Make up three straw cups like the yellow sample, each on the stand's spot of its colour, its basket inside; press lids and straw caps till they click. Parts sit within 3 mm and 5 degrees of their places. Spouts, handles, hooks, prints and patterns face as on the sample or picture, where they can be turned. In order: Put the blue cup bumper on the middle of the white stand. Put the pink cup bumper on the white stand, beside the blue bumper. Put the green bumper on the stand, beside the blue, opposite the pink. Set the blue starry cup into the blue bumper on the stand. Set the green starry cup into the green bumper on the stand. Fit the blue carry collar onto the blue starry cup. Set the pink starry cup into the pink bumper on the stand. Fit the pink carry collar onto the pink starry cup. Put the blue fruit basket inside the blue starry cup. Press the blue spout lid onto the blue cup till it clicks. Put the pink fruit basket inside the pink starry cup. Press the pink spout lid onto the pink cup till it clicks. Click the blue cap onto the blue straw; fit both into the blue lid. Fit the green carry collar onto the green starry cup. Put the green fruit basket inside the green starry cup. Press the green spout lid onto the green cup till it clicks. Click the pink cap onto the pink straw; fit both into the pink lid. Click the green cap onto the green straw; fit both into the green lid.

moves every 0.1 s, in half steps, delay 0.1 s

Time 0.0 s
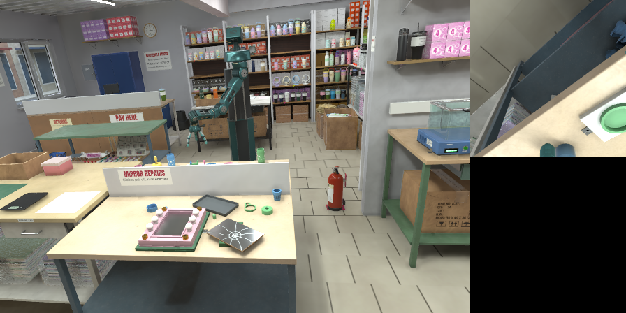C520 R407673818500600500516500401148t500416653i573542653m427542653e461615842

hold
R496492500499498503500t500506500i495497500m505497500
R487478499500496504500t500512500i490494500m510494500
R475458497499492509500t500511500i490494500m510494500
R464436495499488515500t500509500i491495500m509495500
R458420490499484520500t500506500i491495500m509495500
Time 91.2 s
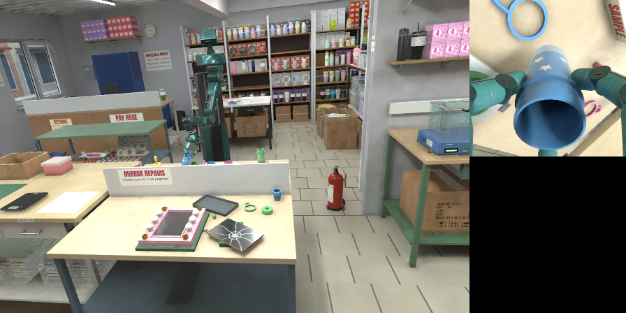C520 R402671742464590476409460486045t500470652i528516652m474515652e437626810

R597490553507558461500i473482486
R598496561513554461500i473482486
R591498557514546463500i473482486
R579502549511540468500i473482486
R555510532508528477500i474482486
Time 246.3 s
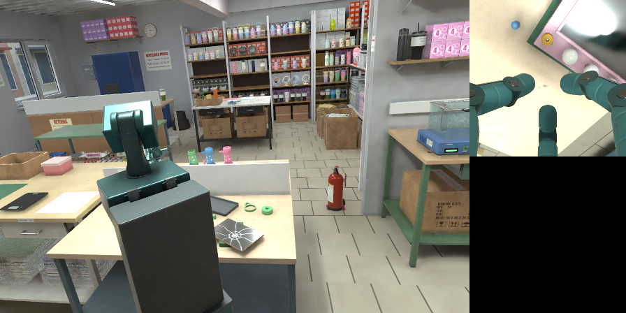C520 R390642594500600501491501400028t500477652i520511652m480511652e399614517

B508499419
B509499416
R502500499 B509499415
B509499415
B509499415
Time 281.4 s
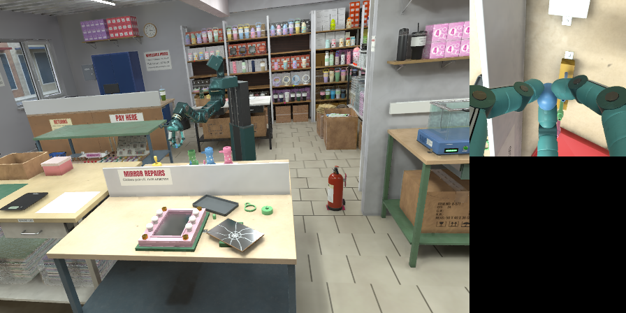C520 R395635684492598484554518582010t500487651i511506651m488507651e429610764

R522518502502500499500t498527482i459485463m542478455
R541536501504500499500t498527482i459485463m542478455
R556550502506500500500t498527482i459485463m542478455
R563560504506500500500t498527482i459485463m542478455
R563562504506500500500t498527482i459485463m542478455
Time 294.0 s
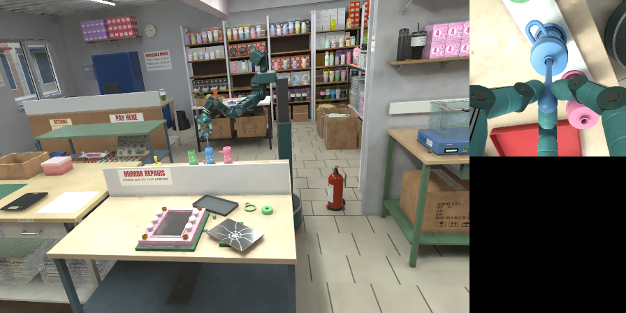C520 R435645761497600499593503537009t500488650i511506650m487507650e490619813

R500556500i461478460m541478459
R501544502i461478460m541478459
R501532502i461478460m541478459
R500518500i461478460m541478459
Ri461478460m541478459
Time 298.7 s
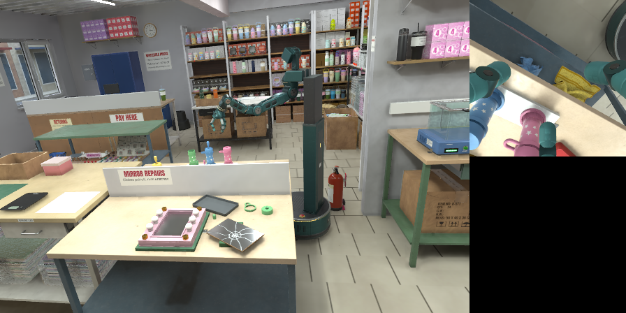C520 R459649816497600501599503487076t500453652i540523652m460523652e531621834

B430505425
B428505424
B426506423
B425506421
B424506420
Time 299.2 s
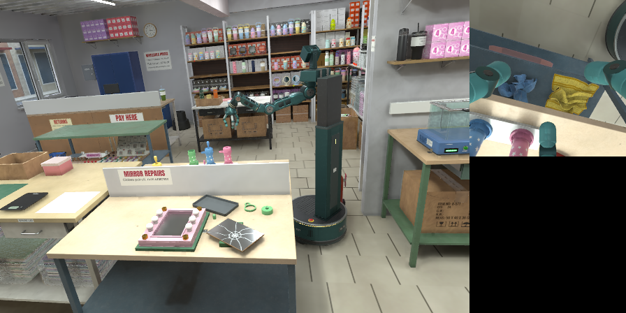C520 R483649839498600501591503459076t500453652i540523652m460523652e557621836

R499500498 B423506420
B422507418
B422507418
B422507419
B422506420
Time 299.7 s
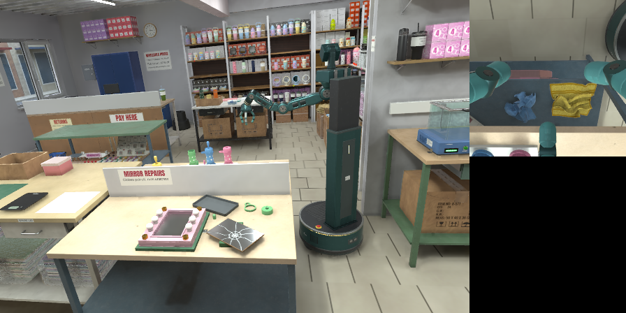C520 R516649855498600502575503434076t500453652i540523652m460523652e585621831

B422506419
B423506420
B423507420
B425506422
B427506424
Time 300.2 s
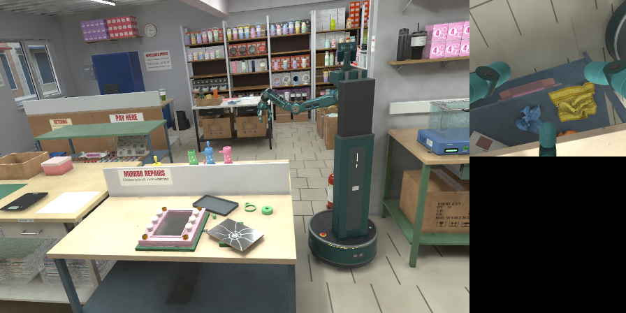C520 R551649860499600502552503414076t500453652i540523652m460523652e610621816

B428506427
B429506428
B432505432
B435505434
B437504437
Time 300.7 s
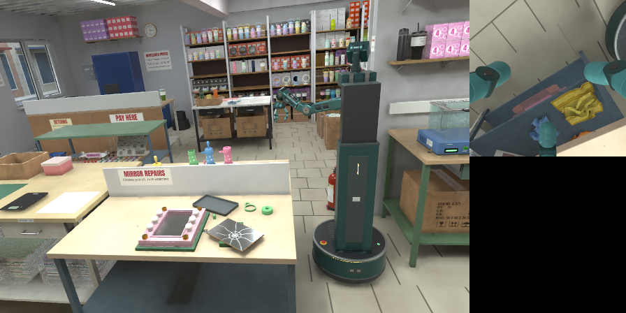C520 R584649856499600503526503404076t500453652i540523652m460523652e629621797

B439504440
B442504444
R498500501 B445503446
R498500501 B448503451
B452502454
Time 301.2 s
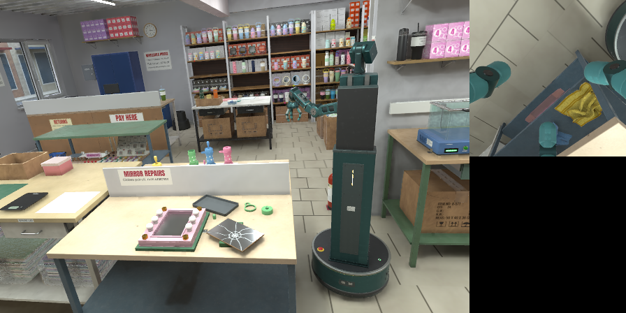C520 R609649845500600503503503400076t500453652i540523652m460523652e639621777

B456502458
B459502461
R501502502 B463501464
B467501470
R498500501 B471501474
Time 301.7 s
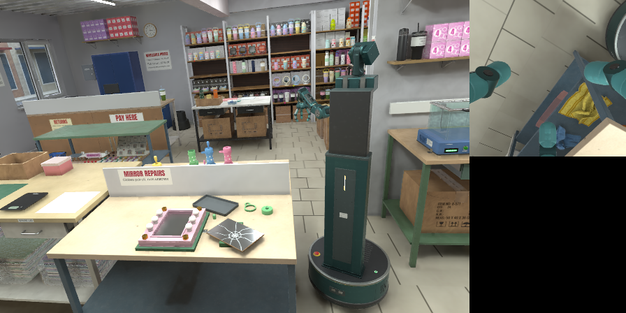C520 R625649834501600503487503401076t500453652i540523652m460523652e644621762

B475500478
B479500483
R498502501 B483500486
B488500488
B492500492
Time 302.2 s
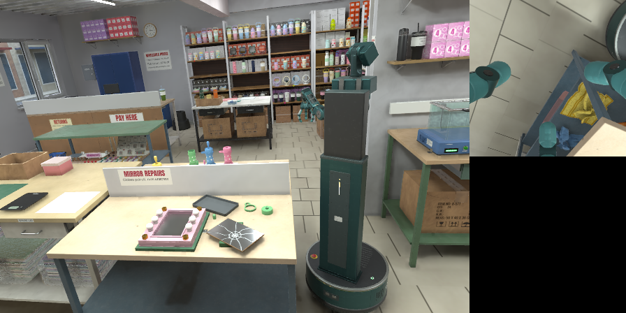C520 R630649827501600503479503402076t500453652i540523652m460523652e644621753

B496500495
hold
hold
B500500501
B498500506
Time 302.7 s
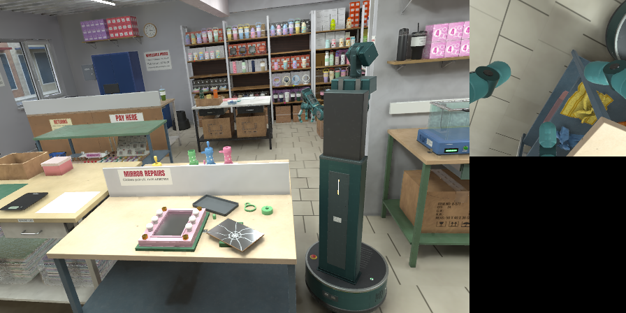C520 R631649827501600503478503402076t500453652i540523652m460523652e644621751

B496500513
B494500522
R495498498 B492500531
B490500539
B488499546
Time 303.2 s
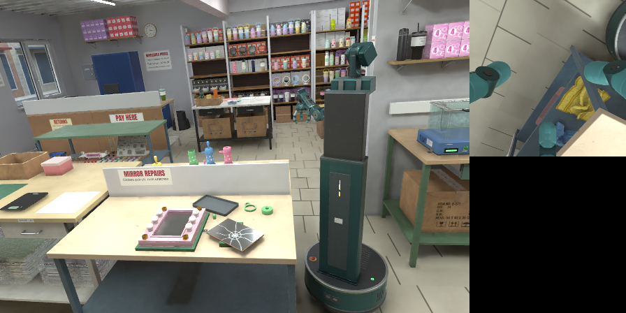C520 R617649822501600503485503401076t500453652i540523652m460523652e637621748

B486499554
B484499560
B483499566
R497500499 B481499572
B480498577
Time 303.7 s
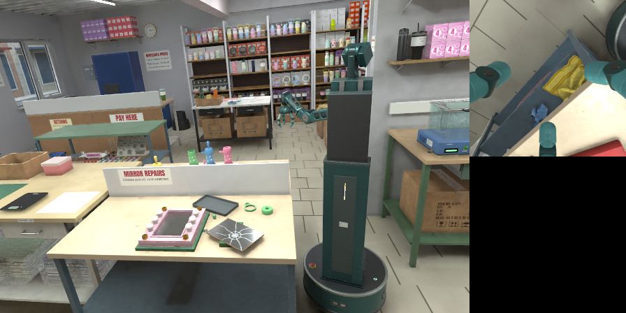C520 R580649805500600503505503400076t500453652i540523652m460523652e616621737

R499500498 B479498581
B479498584
B478498585
R502498499 B476498589
B476498589
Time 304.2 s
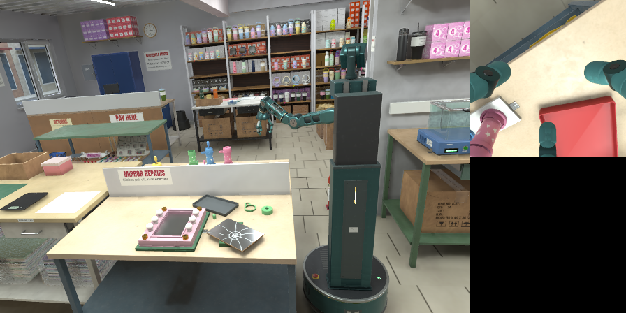C520 R535650767500600503534503406076t500453652i540523652m460523652e589621713

B476498590
B477497589
B477497587
B478498583
B479498579
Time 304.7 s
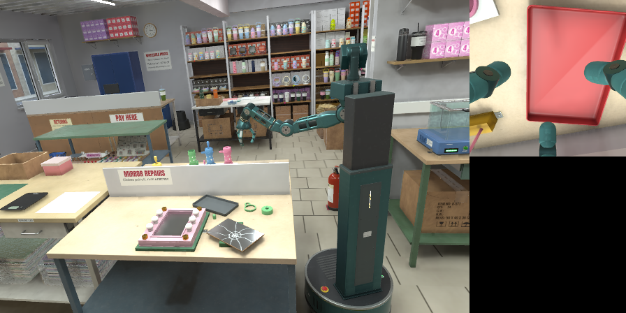C520 R500649713499600502562503421076t500453652i540523652m460523652e568621679

B480498576
B481498572
B482498565
R501500502 B483498560
R501500504 B485498554
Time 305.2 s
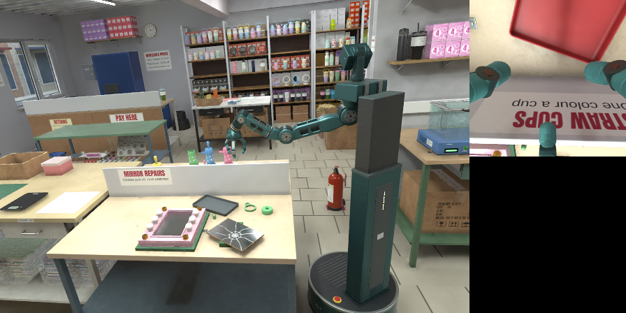C520 R485649661498600502580503440076t500453652i540523652m460523652e560621646

B487499546
B489499540
B491499533
R501500502 B494499526
R501500502 B496499517
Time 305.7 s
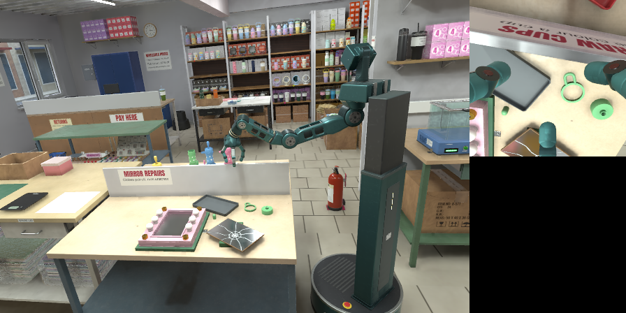C520 R484649631498600502588503453076t500453652i540523652m460523652e560621625

R500500506 B498499510
hold
hold
R500500500
hold
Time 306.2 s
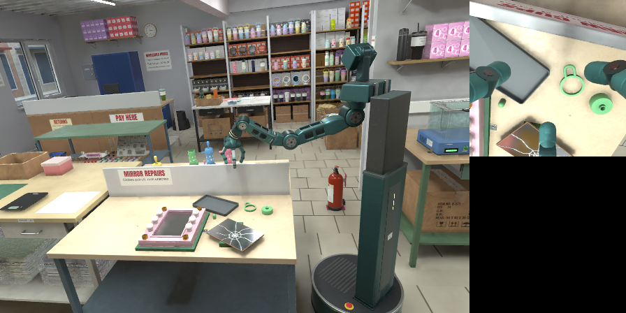C520 R484649627498600502590503455076t500453652i540523652m460523652e560621621

hold
R506512487500498500500
R513528473500496500500
R524550452499494498500
R531566437499492498500
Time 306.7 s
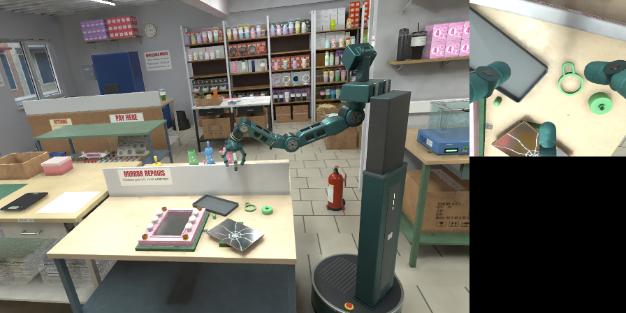C520 R485653623498600501590503457076t500453652i540523652m460523652e561624620

R537582428499490498500
R538590432499488498500
R538598438499490498500
R535602446499492498500
R531602454499492498500
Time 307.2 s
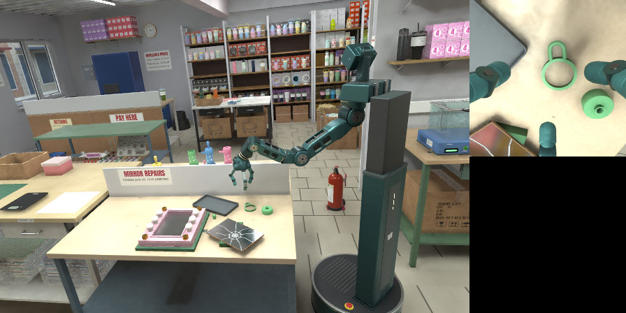C520 R495676606499600501594501465076t500453652i540523652m460523652e570642612

R528596461499492498500
R522576472
R513552482498498501500
R506526493
R502508499
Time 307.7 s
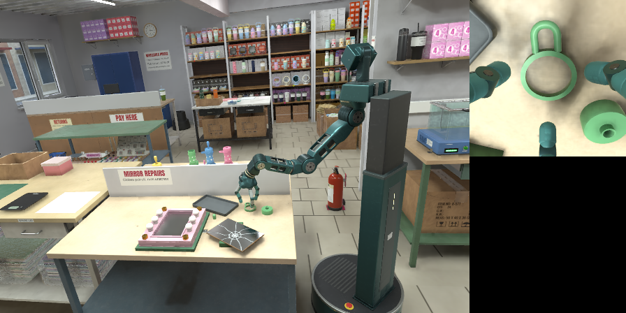C520 R500696598500600500595500470076t500453652i540523652m460523652e579653609

hold
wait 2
R501510502
R501522502502500499500
R501528502
R500526500t500503500i498499500m502499500
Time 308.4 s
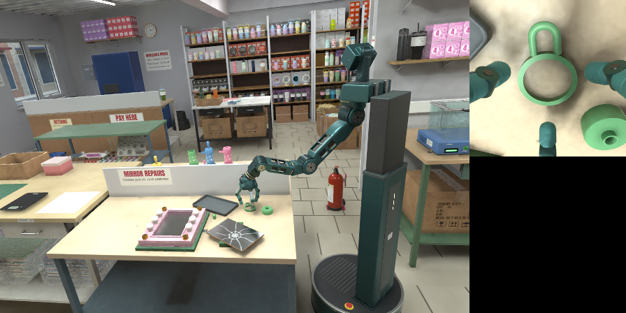C520 R501698598500600501595500470076t500453652i540523652m460523652e580654609

R500522500t500505500i496498500m504498500
R500516500
Rt500505500i496498500m504498500
R500502500t500505500i496498500m504498500
Rt500505500i496498500m504498500
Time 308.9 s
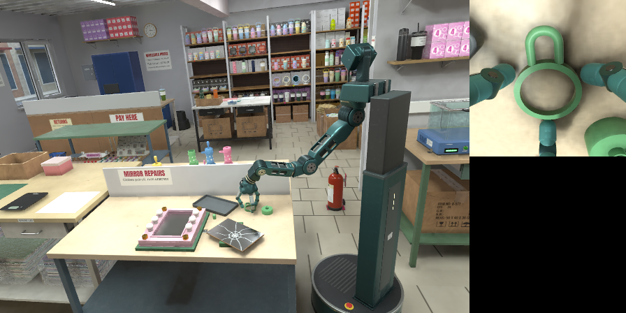C520 R500703598500600501595500470068t500458652i537521652m463521652e580654609

Rt500505500i496498500m504498500
Rt500500501i499500500m504498500
Rt500502500i497498500m503498500
R500498500t500507498i491495498m508495498
R500482500t500512497i486492496m513493497
R500458500t500512496i486492495m514492496
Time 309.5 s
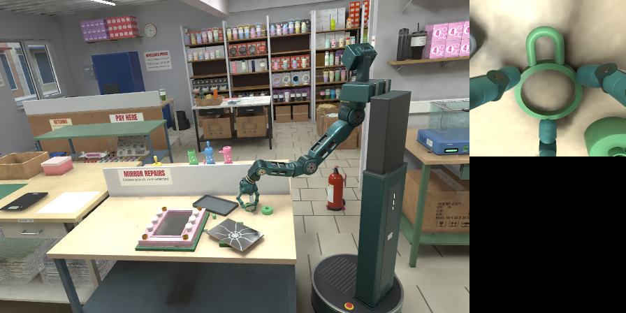C520 R501703598500600501595500470060t500463653i533519653m466520652e580654609

R500424500t500511497
R500396500
R500380500t500510497
R500374500
R500372500
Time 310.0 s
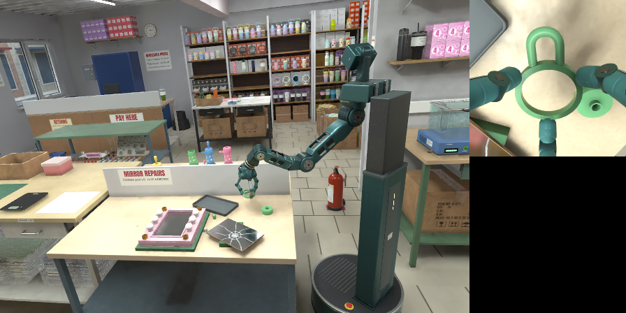C520 R500679598500600501595501470058t500464652i533519652m466519652e577650608

R500374500
R500378500
R500386500
R500410500
R500440500
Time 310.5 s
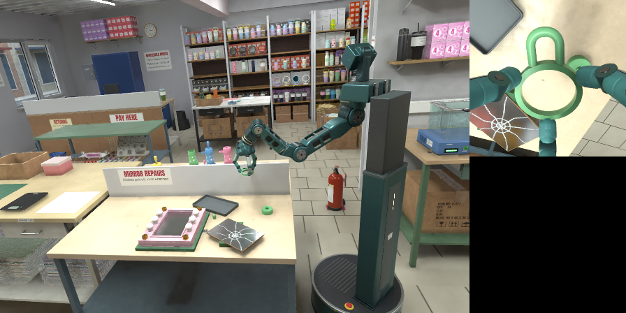C520 R500648598500600501595501470058t500464652i533519652m466519652e567634605

R500470500
hold
hold
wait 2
B501500497
B503500490
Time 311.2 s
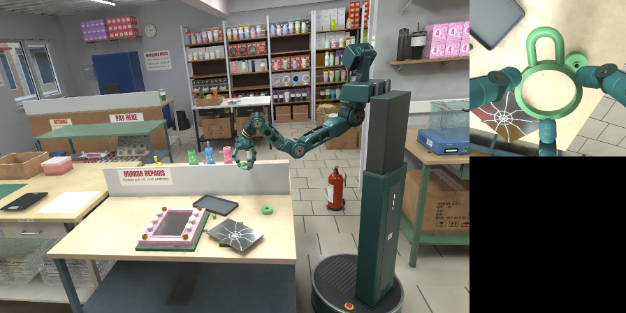C520 R500642598500600501595500470058t500464652i533519652m466519652e565628605

B506500479
R500500504 B509500469
B512500460
B514499452
R500500504 B516499443
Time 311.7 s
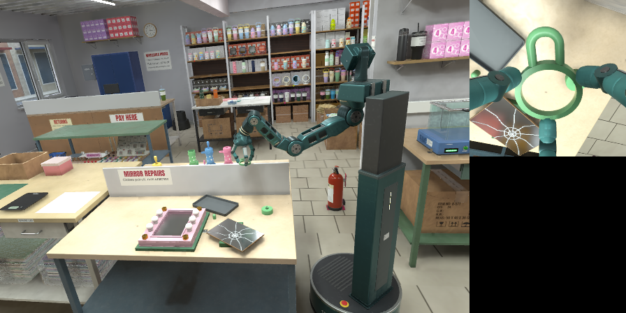C520 R498642616500600501592500461058t500464652i533519652m466519652e563628617

B518499437
B520499431
B521499427
B521499424
B521499424
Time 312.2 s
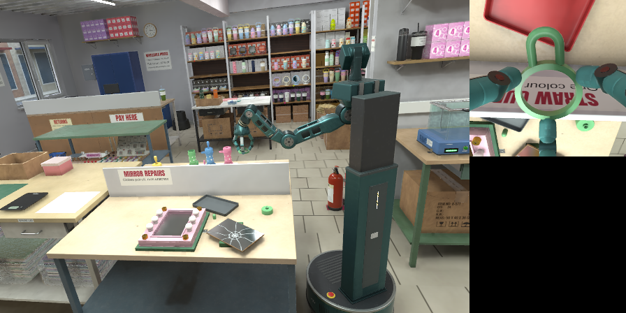C520 R500642664500600501579500439058t500464652i533519652m466519652e563628648

B521499424
B520499426
B519499429
B517499434
B516499441
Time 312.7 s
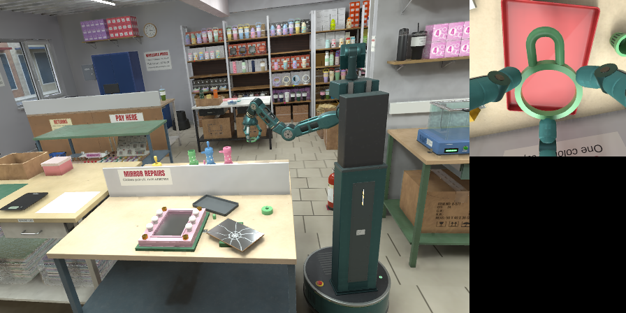C520 R516642715501600500559500419058t500464652i533519652m466519652e572628682

B513499448
B511499457
B508499467
R499500496 B505499478
R499500496 B502499489
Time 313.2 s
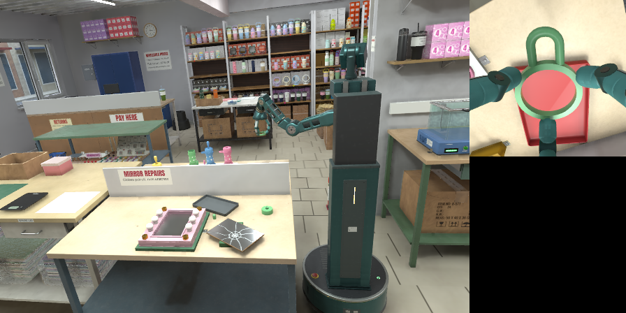C520 R533642744500600500543500410058t500464652i533519652m466519652e582628702

R498500494
R498498494
hold
hold
hold
